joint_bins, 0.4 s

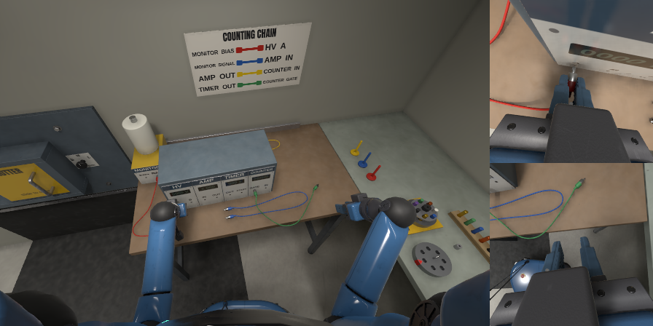R joints 32 -5 125 22 -98 -40, 439 -354 190, 49 14 -86, 26 -97 -1, 28. L joints 6 -7 103 -3 -68 6, 489 265 60, 46 11 -88, 21 -98 -1, 13. Torso joints 806. Base. Head 0 52. Camera 97 -14 876, 62 1 -79, 0 -100 -1

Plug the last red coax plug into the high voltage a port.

128 128 128 128 128 128 77 128 133 122 128 128 128 0 128 128 128 128 128 128
